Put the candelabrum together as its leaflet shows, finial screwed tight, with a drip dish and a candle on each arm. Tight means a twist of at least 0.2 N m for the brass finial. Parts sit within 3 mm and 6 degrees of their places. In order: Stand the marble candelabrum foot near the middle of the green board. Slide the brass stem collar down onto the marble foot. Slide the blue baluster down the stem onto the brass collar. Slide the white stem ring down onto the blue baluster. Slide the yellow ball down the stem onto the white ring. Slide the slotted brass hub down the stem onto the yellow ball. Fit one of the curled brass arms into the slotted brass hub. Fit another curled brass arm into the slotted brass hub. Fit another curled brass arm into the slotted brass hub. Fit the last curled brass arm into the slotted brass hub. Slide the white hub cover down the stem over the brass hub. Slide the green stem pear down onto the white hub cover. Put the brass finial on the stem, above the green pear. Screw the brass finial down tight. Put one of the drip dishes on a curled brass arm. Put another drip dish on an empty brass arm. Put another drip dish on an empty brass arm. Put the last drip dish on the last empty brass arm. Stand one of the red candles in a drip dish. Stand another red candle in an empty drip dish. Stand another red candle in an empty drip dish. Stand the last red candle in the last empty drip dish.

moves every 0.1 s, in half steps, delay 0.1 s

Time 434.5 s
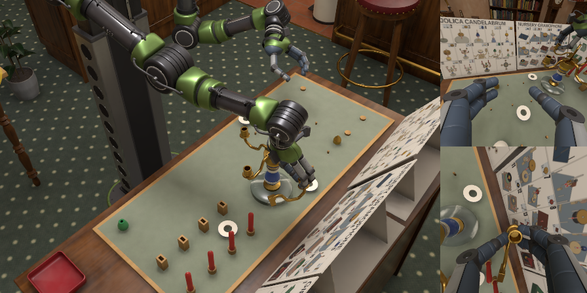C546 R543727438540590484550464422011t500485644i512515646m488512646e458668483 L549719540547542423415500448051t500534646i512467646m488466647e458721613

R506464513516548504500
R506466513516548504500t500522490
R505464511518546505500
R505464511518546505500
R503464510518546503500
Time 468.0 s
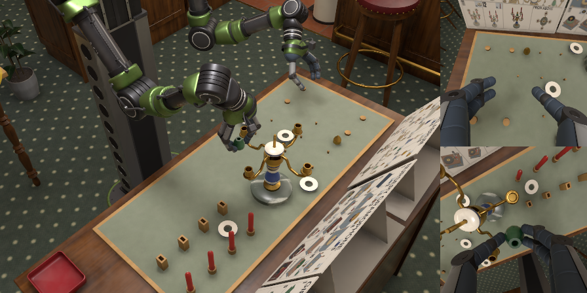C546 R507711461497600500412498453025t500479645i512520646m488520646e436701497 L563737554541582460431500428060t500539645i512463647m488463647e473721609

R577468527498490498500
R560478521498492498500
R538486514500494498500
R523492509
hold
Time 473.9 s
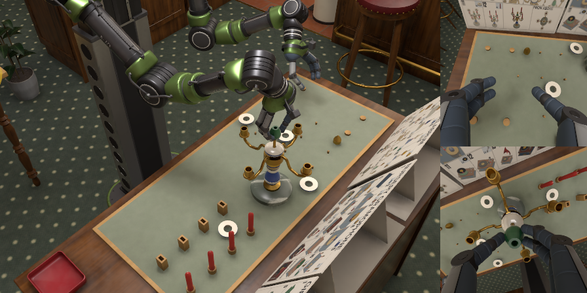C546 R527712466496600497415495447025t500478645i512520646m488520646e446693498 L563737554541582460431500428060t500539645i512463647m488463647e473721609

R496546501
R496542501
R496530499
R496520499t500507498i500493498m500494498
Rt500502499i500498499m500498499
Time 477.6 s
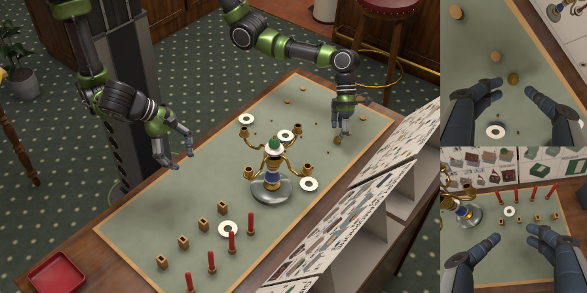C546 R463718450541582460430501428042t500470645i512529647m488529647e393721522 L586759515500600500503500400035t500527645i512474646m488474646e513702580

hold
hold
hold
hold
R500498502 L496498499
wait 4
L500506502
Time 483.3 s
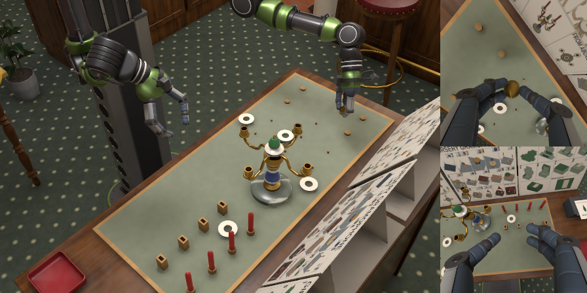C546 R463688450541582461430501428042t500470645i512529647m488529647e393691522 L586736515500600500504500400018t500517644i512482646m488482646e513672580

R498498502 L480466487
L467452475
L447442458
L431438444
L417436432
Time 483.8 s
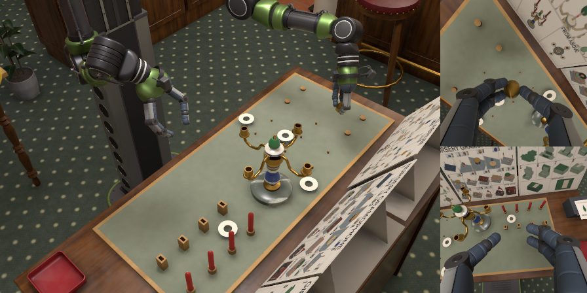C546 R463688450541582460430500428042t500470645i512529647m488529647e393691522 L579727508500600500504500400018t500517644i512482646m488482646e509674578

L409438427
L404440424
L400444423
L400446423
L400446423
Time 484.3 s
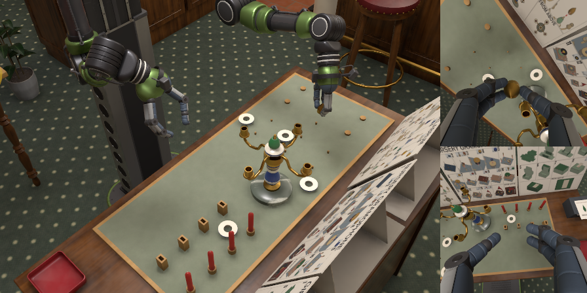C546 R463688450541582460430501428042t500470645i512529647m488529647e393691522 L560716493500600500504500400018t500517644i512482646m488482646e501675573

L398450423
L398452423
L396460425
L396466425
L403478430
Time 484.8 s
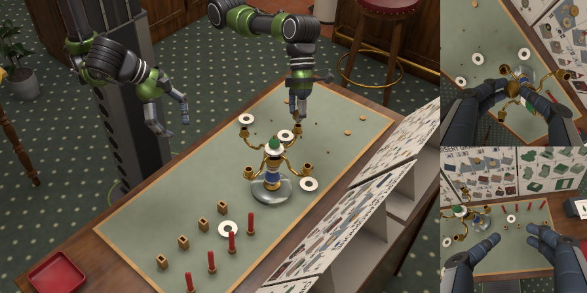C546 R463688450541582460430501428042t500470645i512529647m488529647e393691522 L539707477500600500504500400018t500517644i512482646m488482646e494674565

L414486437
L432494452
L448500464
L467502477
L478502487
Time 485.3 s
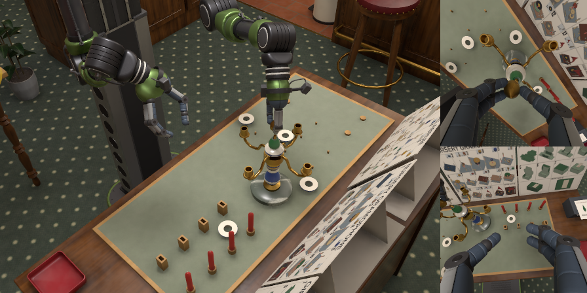C546 R463688450541582461430501428042t500470645i512529647m488529647e393691522 L525706466500600500504500400018t500517644i512482646m488482646e489672560

L489500494t500490497i500512496m500510497
hold
hold
hold
hold
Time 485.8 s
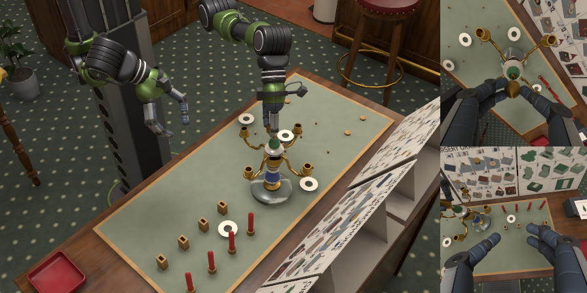C546 R463688450541582461430501428042t500470645i512529647m488529647e393691522 L524706465500600500504500400018t500518645i512483646m488483646e488672559

Lm500508498
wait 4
L499496504
hold
hold
L499498504
hold
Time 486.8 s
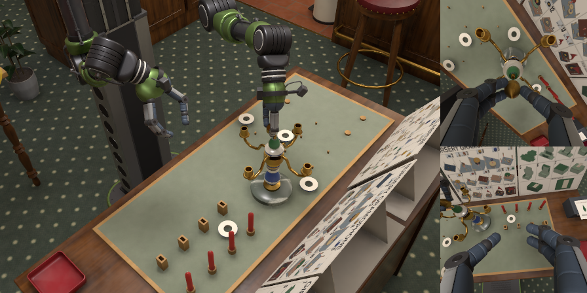C546 R463688450541582461430501428042t500470645i512529647m488529647e393691522 L524706465500600500504500400018t500518645i512483646m488483646e488672559

hold
L506500503
L512502504
L516506504
L516512504
L511516506
L505516505
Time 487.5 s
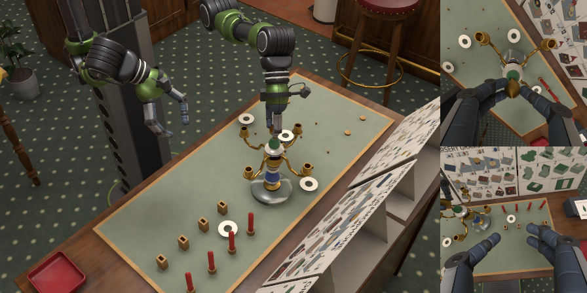C546 R463688450541582461430501428042t500470645i512529647m488529647e393691522 L527708465500600500504500400018t500518645i512483646m488483646e490672559

L501512504
L500508502
L500506502
hold
L499500504
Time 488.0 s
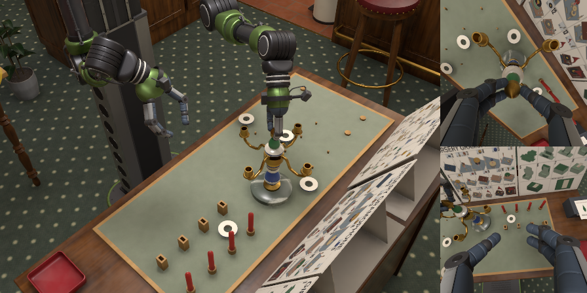C546 R463688450541582461430501428042t500470645i512529647m488529647e393691522 L527710465500600500504500400018t500518645i512483646m488483646e489672560

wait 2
L499500504
L499504504500506500500
L499504504500532500500
L499502504500566500500
L499500504500602500500
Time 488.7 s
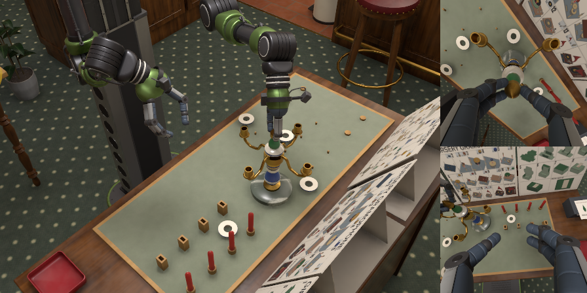C546 R463688450541582461430501428042t500470645i512529647m488529647e393691522 L527711465500600500495500400018t500518645i512483646m488483646e491672559

L499500504500626500500
L499500506500640502500
L499500506498646502500
L499500506500648502500
L499500506500646502500
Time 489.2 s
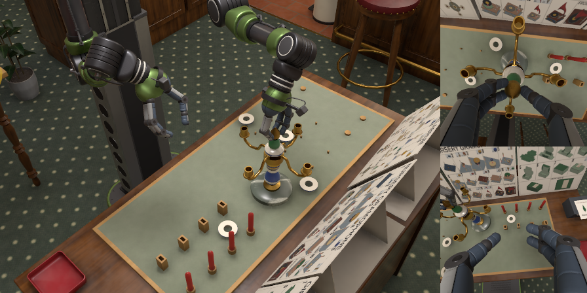C546 R463688450542582460430501428042t500470645i512529647m488529647e393691522 L526711466501600500419501441018t500518645i512483646m488483646e499660550

L499500506500636502500t500488496i500509497
L499500506501616504500t500491497i500507498m500505498
L499500506501580504500t500497499i500502499m500502499
Lt500501500i500499500m500499500
Lt500502500i500498500m500498500
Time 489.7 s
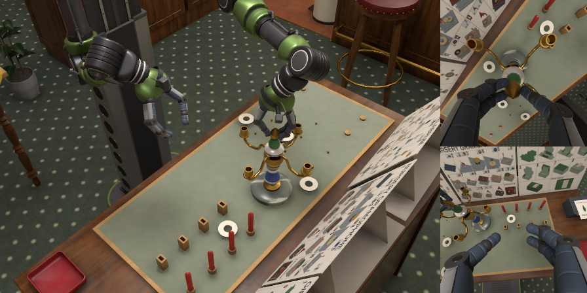C546 R463688450542582460430501428042t500470645i512529647m488529647e393691522 L526711466500600500402500518019t500519645i512483646m488483646e504643538

Lt500503500i500497500m500496500
Lt500503500i500496500m500496500
hold
Li500497500
Lt500501500m500498500
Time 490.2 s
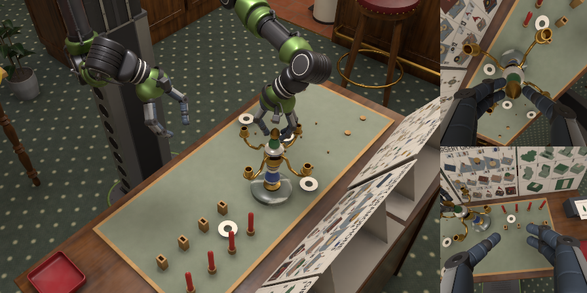C546 R463688450541582461430501428042t500470645i512529647m488529647e393691522 L527711466500600500403500522028t500524646i512479646m488479646e504642538

hold
Lm500499501
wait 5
L497498508
hold
hold
L499496504
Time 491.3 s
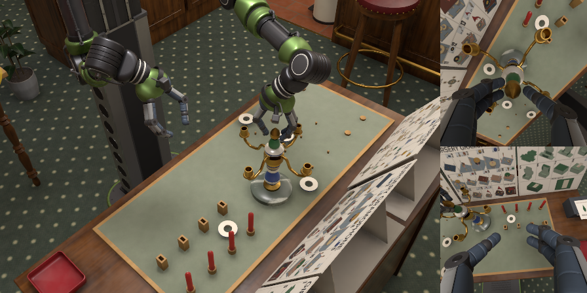C546 R463688450541582461430501428042t500470645i512529647m488529647e393691522 L526712466500600500403500522030t500524646i512478646m488477647e503643538

hold
hold
L499498504500456498500
L499498504500412498500
L499500504498376500500
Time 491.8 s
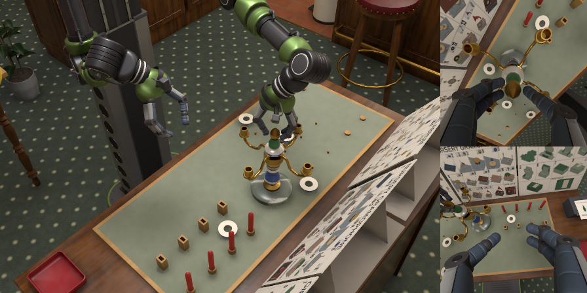C546 R463688450541582461430501428042t500470645i512529647m488529647e393691522 L527711466501600500401500512030t500524646i512478646m488477647e503648541

L497498506498360502500
L497498506498356502500
L497498504498354502500
L498498502498352502500
L498498502498352500500t500496500i500503501m500505500
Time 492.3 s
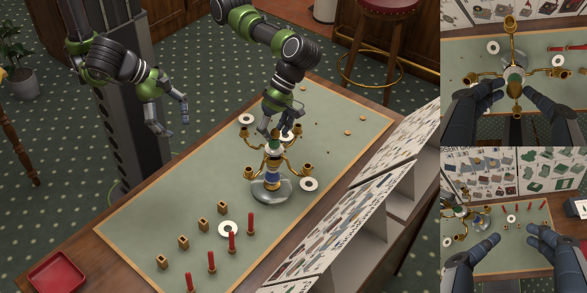C546 R463688450541582461430501428042t500470645i512529647m488529647e393691522 L527712466501600501435501424030t500524646i512477646m488477647e495667556

L498498502498356500500t500495500i500504501m500506500
L498496500496366499500t500499500i500504500
L500496500496404499500t500498499i500501499m500501499
L500498500496454497500t500494498i500503499m500503499
L500500502498520498500t500488496i500507498m500508497
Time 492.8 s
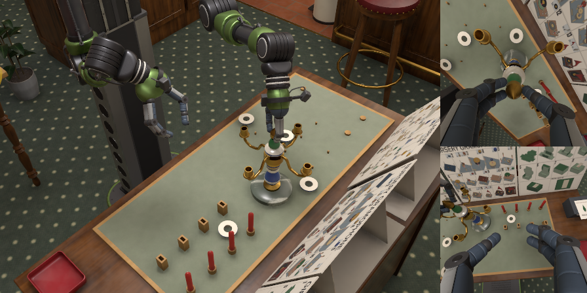C546 R463688450541582461430501428042t500470645i512529647m488529647e393691522 L527711466499600500519500402023t500522645i512481646m488482647e488673560

L497500504500576498500t500488496i500508498m500509497
L497500506502616500500t500490497
L497500506500638500500t500489496m500509497
L497498506500646502500t500488496i500507498
L497498506500650502500
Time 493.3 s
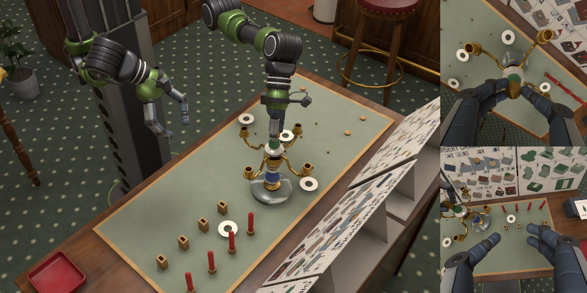C546 R463688450541582461430501428042t500470645i512529647m488529647e393691522 L527712466501600501461501408018t500519645i512484646m488484646e494668557

L497498506500650502500
L497498506499650504500
L497498506499644504500
L497498506501634504500t500491497i500505498m500506498
L497498506501600504500t500497499i500502499m500502499
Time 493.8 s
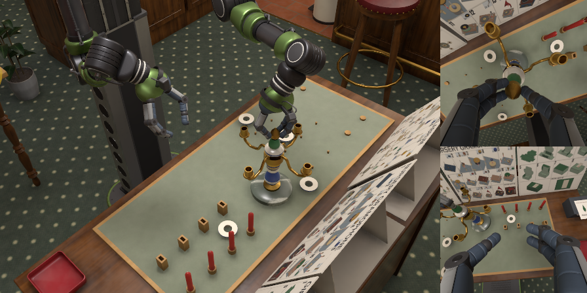C546 R463688450542582460430501428042t500470645i512529647m488529647e393691522 L527712466502600500401502487018t500519645i512484646m488484646e502651543

L497498506502554502500t500501500i500499500m500499500
L499498506500484502500t500502500i500498500m500498500
L499498506500424500500t500503500i500497500m500497500
L499498506500382500500i500497500
L497496506500362502500t500502500
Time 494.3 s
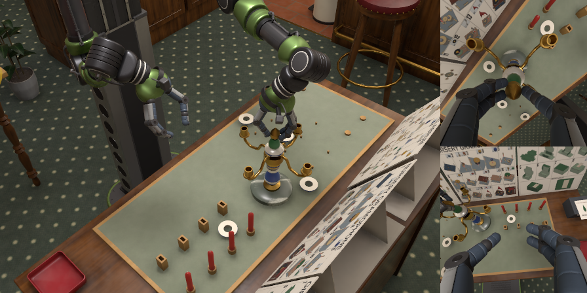C546 R463688450541582461430501428042t500470645i512529647m488529647e393691522 L527712466501600500400501494024t500522645i512481646m488481646e502653545

L497496506498356502500t500501500
L497498504498354502500i500498500m500498500
L498498502498354502500i500498500m500497500
L498498502498354502500t500497501i500503501m500503501
L498498502498354500500
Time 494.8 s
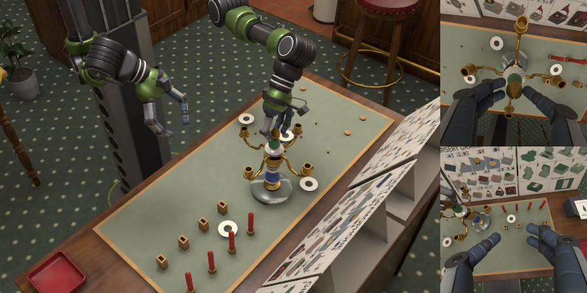C546 R463688450541582461430501428042t500470645i512529647m488529647e393691522 L527712466500600501452501412028t500524645i512478646m488478646e493669557

L500498502496364499500t500496500i500504500
L500496500496404497500t500498499i500501499m500501499
L500496502496454497500t500494497i500503498m500503498
L499498504500522498500t500490496i500505498m500506497
L497500504500576500500t500489496i500507498m500508497
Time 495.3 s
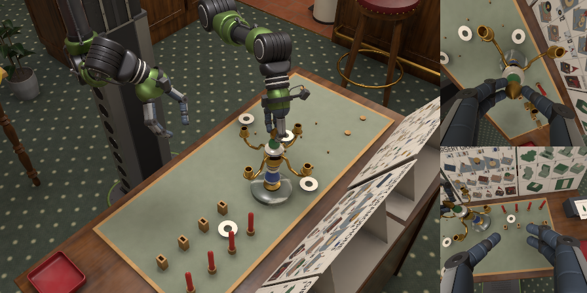C546 R463688450542582461430501428042t500470645i512529647m488529647e393691522 L527711466500600500521500402021t500520645i512483646m488482646e488673561

L497500504500616500500
L497498504500636500500t500489497i500507498m500507498
L497498506500646502500
L497498506500650502500
L497498506499652504500t500489496
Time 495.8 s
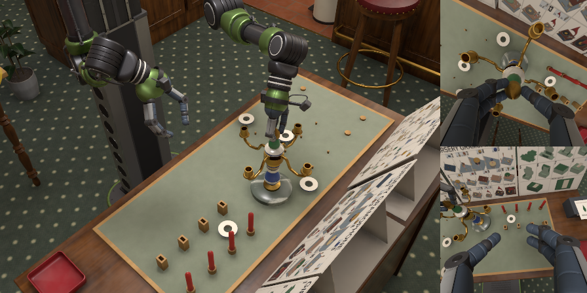C546 R463688450541582461430501428042t500470645i512529647m488529647e393691522 L527712466502600501443502418018t500519645i512484645m488484646e496666554

L497498506499650504500
L497498506499646504500
L497498508499634504500t500492497i500505498m500505498
L497498508499600504500t500497499i500502499m500502499
L497498508501562504500t500501500i500499500m500499500
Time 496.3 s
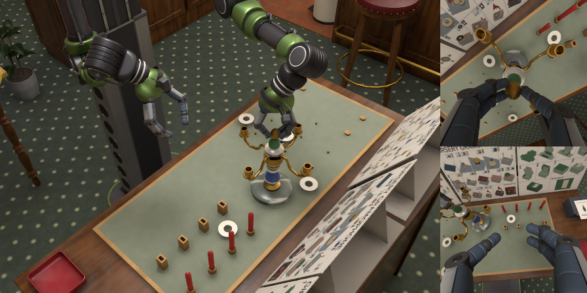C546 R462688450542582460430501428042t500470645i512529647m488529647e393691522 L527712466502600499400502504018t500519644i512484645m488484646e503647541

Lt500502500i500498500m500498500
Lt500503500i500497500m500497500
L497496506500504500500i500498500
Lt500501500
Lt500499500
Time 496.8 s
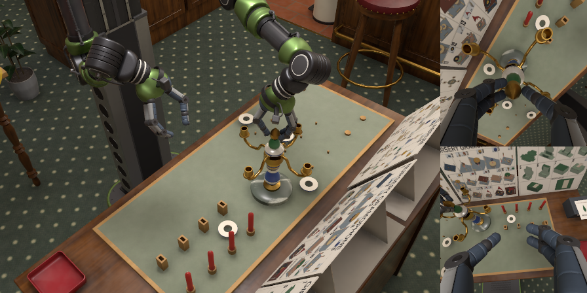C546 R463688450541582461430501428042t500470645i512529647m488529647e393691522 L526712466500600500403500522025t500522644i512481646m488480646e503643538

Lt500499500i500499500m500499500
L499498504500476500500
L500498502500434500500
L499498504500394500500t500501500i500498500m500498500
L499498504498368500500t500502501i500498501m500498501
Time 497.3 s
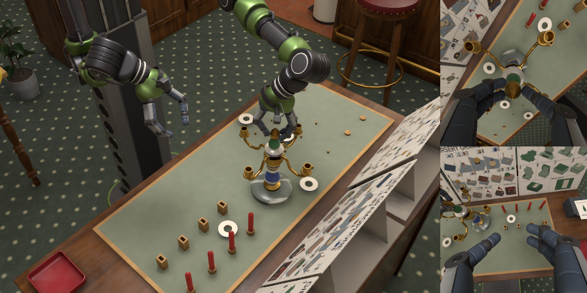C546 R463688450541582461430501428042t500470645i512529647m488529647e393691522 L527712466501600500400501503025t500522644i512480646m488479646e502650543

L497498506498358502500
L497498506498354502500
L497498504498354502500i500499500
L498498502498352502500
L498498502498354500500t500495500i500505500m500505500
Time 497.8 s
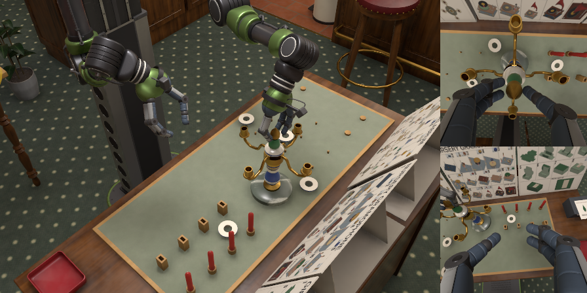C546 R463688450541582461430501428042t500470645i512529647m488529647e393691522 L527712466500600501444501417029t500524645i512477647m488477647e494668557

L498498502498356500500i500505500
L500496500496382499500t500498500i500505500m500505500
L500496500496426497500t500498499i500500499m500501499
L500498502498488498500t500494498i500502499m500502499
L497500504500552498500t500490496i500506497m500506497
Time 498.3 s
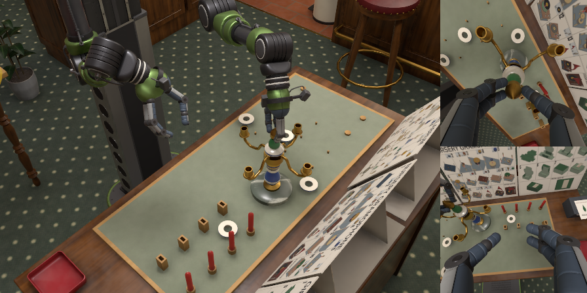C546 R463688450542582461430501428042t500470645i512529647m488529647e393691522 L527712466500600500522500402022t500521645i512482646m488482646e488673560

L499500504500600500500t500488495i500508497m500508497
L497500504500628500500t500489496i500507498
L497498506500642500500i500507498m500507498
L497498506498648502500
L497498506500650502500
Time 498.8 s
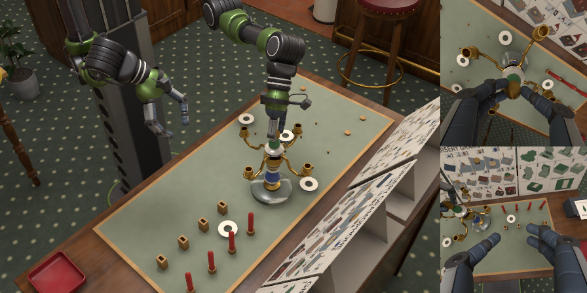C546 R463688450541582461430501428042t500470645i512529647m488529647e393691522 L527712466502600501452502413018t500519644i512483645m488484645e495667556

L497498506499650504500
L497498506499648504500
L499498506499644504500
L497496506501618504500t500495498i500503499m500504499
L497496506501580504500t500499500i500499500m500500501
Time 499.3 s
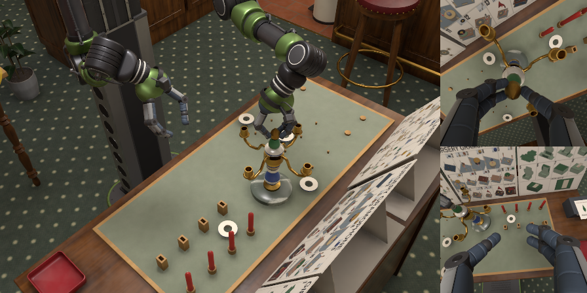C546 R463688450542582460430501428042t500470645i512529647m488529647e393691522 L526712466502600499400501496018t500519644i512484645m488484645e502648542

L497496506502518502500t500501500i500498500m500498500
L499498504500452500500t500503500i500497500m500497500
L499498504500400500500t500502500i500498500
L497498506500370500500
L497496506498358502500
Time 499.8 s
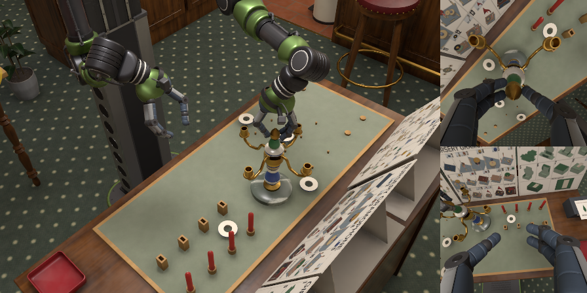C546 R463688450541582461430501428042t500470645i512529647m488529647e393691522 L527712466501600501401501485025t500522645i512480645m488481646e501655546

L497496506498354502500
L497496504498354502500
L498498502498354502500
L500498502498354500500t500502501i500502501m500503501
L500498502496356499500
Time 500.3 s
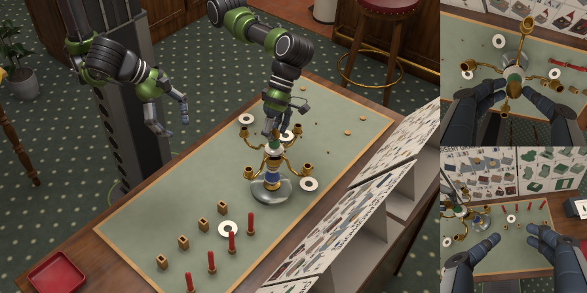C546 R463688450541582461430501428042t500470645i512529647m488529647e393691522 L527712466500600502462501408025t500522645i512480645m488480646e492670558

L500498502496382499500i500503501
L498498500496426499500t500497500i500501500m500501500
L498498502498488498500t500492498i500503499m500504499
L498500502500552498500t500487496i500507497m500508497
L497500504500600498500
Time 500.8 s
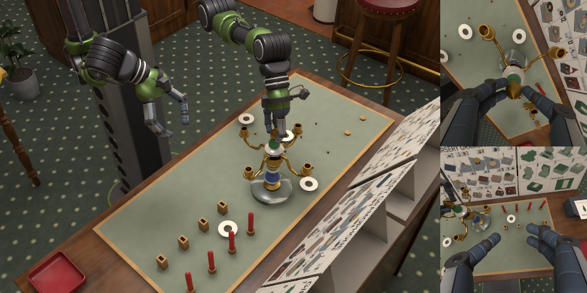C546 R463688450541582461430501428042t500470645i512529647m488529647e393691522 L527712466500600500518500402020t500521645i512483646m488483647e488673560

L497498504500628500500t500490497i500507498m500507498
L497498504500642502500t500490497i500507498m500508498
L497498504500646502500t500489496i500508498m500508497
L497498504500648502500
L497498504498648502500
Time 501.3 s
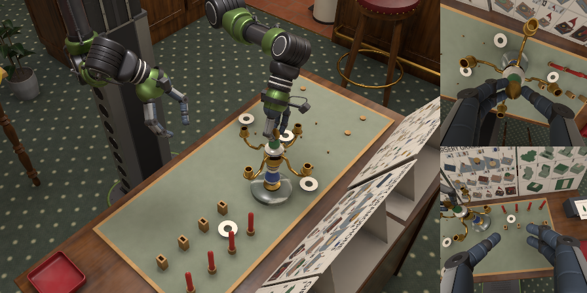C546 R463688450541582461430501428042t500470645i512529647m488529647e393691522 L527712466501600501434502425018t500519644i512484646m488485646e497664553

L497498504499646504500m500508497
L497498506499642504500
L497496506499616504500t500494499i500504499m500504499
L495496505500578502500t500499500i500500501m500500501
L495498505500540502500t500502500i500498500m500499500
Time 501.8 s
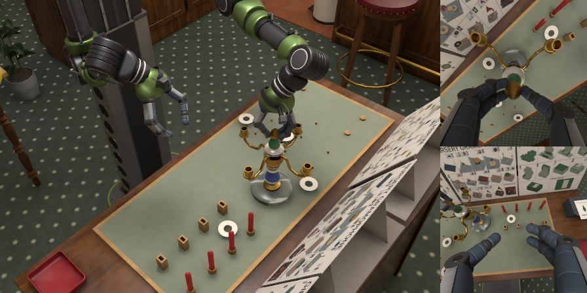C546 R463688450541582460430501428042t500470645i512529647m488529647e393691522 L527712466500600500401500511019t500520645i512484646m488484646e503645540

L497498506t500503500i500497500m500498500
L497498506500506500500m500498499
hold
Lt500499500m500499500
Li500500499m500499500
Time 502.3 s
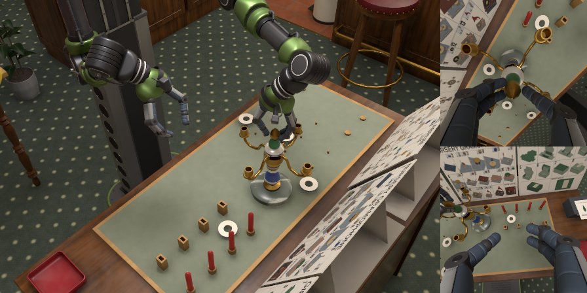C546 R463688450541582461430501428042t500470645i512529647m488529647e393691522 L526712466500600500403500523025t500522645i512480647m488481646e503643538

Li500500499
hold
L499498504500476500500
L499498504500434500500
L499498504500394500500t500501500i500499501
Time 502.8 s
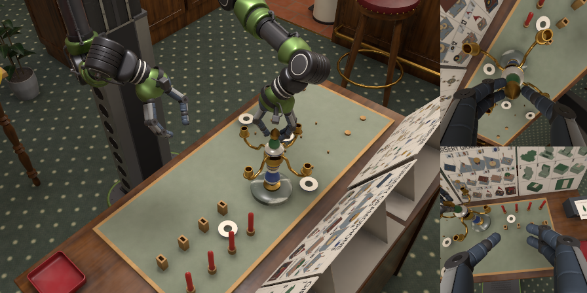C546 R463688450541582461430501428042t500470645i512529647m488529647e393691522 L526712466500600500401500511024t500521645i512480646m488480646e503646540

L499498504500368500500t500502500i500498501m500498500
L499496504498358502500
L499498504498354502500m500498500
L497498504498352502500i500499500m500498500
L497498504498352502500t500501501i500499500
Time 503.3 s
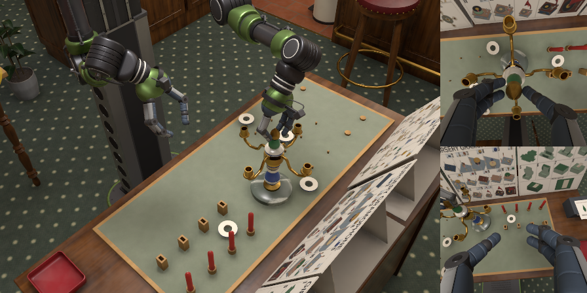C546 R463688450541582461430501428042t500470645i512529647m488529647e393691522 L527712466501600501435501424028t500523645i512478646m488478646e496666554

L498498502498354500500t500497501i500505500m500504500
L498498502498358500500i500505500
L500498500496382499500t500495500i500505500
L500496500496426497500t500498499i500501500m500499500
L500498502498488498500t500495498i500502499m500501499
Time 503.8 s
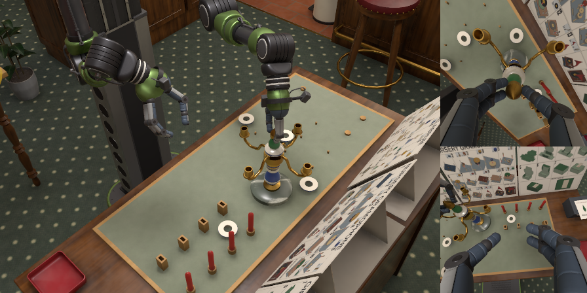C546 R463688450541582461430501428042t500470645i512529647m488529647e393691522 L527712466500600500519500402022t500521646i512482647m488481646e488673560

L497498504500552498500t500492497i500505498m500505499
L497500504500600500500m500506498
L497498504500628500500i500505498
L497498504500642502500t500491497i500507498m500505499
L495498503500648502500t500489497m500506499
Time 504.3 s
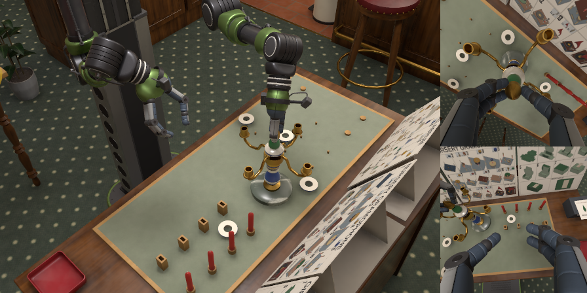C546 R463688450541582461430501428042t500470645i512529647m488529647e393691522 L527712466501600501460502408019t500519645i512484646m488483645e493669557

L497498504500650502500t500488496i500508498m500507498
L497498506499650504500
L497498506499646504500i500508497
L497498506499642504500
L497498506499618504500t500494498i500504499m500503499
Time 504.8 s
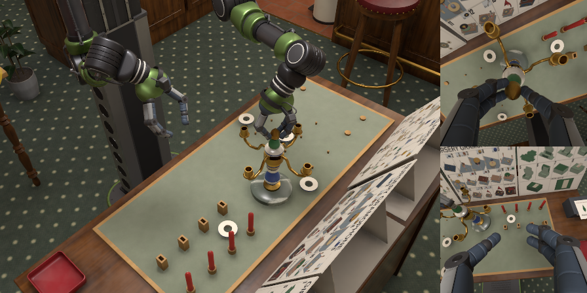C546 R463688450542582460430501428042t500470645i512529647m488529647e393691522 L527712466502600500401502487018t500519645i512484646m488483646e502652544

L497496508501580504500t500499500i500500501m500500501
L497498506502518502500t500501500i500498500m500498500
L499498506500452500500t500503500i500497500m500497500
L499498504500400500500t500503500i500497500m500497500
L499496506500370500500i500497500
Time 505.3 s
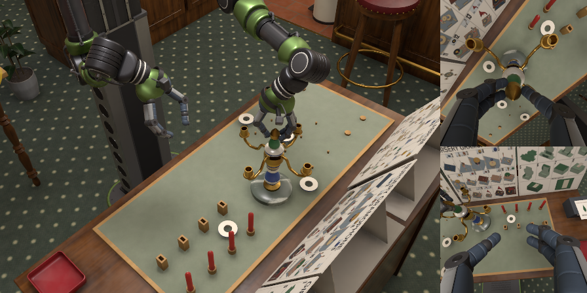C546 R463688449541582461430501428042t500470645i512529647m488529647e393691522 L527712466501600500400501494024t500522645i512481646m488480646e502651543

L497496506498358502500t500501500
L497498506498354502500i500498500m500499500
L497498504498354502500i500498500m500498500
L498498502498354502500t500501500i500498500
L498498502498354500500t500496500i500504500m500504500
